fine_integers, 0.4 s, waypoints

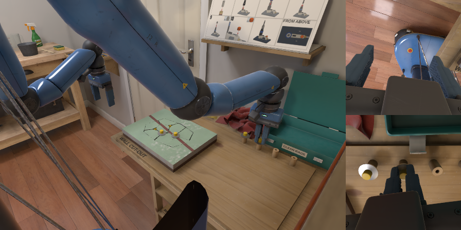R 592 -371 858, 0 0 -100, 5 -100 0, 12. L 400 260 911, 0 0 -100, 0 -100 0, 94. Base. Camera -60 -523 1318, 66 56 -50, 63 -78 -4
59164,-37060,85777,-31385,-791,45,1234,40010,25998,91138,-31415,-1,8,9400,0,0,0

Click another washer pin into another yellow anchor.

59119,-36963,89239,-31386,-791,44,34,40003,25997,91141,-31415,-1,4,9400,-5,-5,-1
